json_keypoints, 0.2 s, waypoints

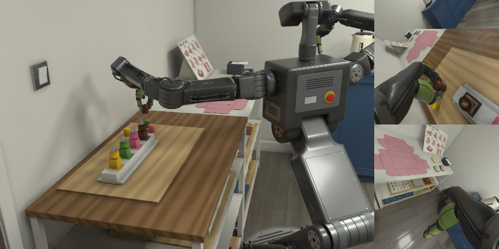R 384 -306 313, 0 0 -100, 100 0 0, 96, tips 15 -12 123, 21 106 124, 4 106 125, -13 107 122, -28 104 102. L 351 566 169, 1 0 -100, -53 85 0, 23, tips 15 -26 124, 24 -63 126, 6 -63 125, -10 -41 57, -22 -41 52. Base. Camera -1220 925 707, 88 -31 -36, -34 -94 -3
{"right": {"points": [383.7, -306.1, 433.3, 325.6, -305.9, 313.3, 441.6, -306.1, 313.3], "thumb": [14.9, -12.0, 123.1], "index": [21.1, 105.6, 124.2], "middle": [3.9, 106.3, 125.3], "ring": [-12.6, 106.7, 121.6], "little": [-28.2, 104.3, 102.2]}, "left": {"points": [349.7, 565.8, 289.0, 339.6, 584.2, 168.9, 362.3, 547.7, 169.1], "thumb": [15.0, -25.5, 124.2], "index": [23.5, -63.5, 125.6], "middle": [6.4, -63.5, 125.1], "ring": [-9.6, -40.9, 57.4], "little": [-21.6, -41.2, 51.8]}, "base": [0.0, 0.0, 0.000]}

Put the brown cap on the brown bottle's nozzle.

{"right": {"points": [383.1, -306.1, 433.5, 325.1, -305.8, 313.5, 441.1, -306.0, 313.5]}, "left": {"points": [310.6, 588.4, 306.5, 302.8, 599.3, 186.5, 319.6, 577.0, 186.6], "thumb": [16.0, -38.6, 121.2], "index": [22.4, -56.5, 123.5], "middle": [6.1, -59.0, 123.8], "ring": [-9.7, -41.0, 57.2], "little": [-21.3, -41.3, 51.6]}, "base": [-0.1, -0.1, 0.000]}
